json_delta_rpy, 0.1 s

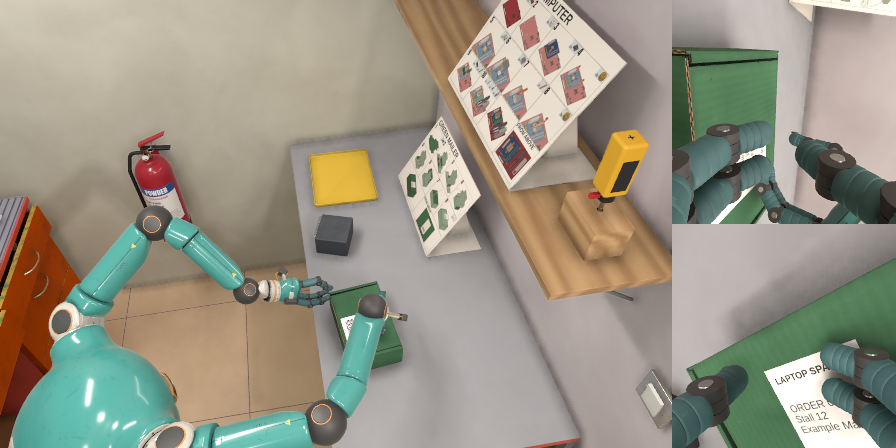R 727 -245 107, 42 26 -87, -73 -46 -50, 43, tips 0 -30 145, 12 29 147, -12 30 147. L 650 -102 161, 80 -45 -39, 34 -20 92, 13, tips 0 15 145, 12 -15 147, -12 -14 147. Base. Camera 87 -809 1404, 45 51 -73, 71 -70 -5

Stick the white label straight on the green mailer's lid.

{"right": {"position": {"x": -6.7, "y": 3.6, "z": 0.1}, "grip": 0.39}, "left": {"position": {"x": 5.5, "y": 9.6, "z": 3.9}, "rotation": {"roll": 0.3, "pitch": 0.5, "yaw": -0.1}}}
